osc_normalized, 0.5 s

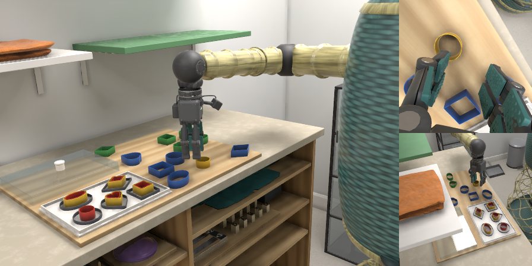R 604 -59 78, 0 0 -100, -38 92 0, 53. Camera 47 834 469, 49 -82 -31, -86 -50 -4

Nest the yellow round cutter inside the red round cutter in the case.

[-0.049, -0.208, -0.077, -0.007, 0.001, 0.186, 0.04]
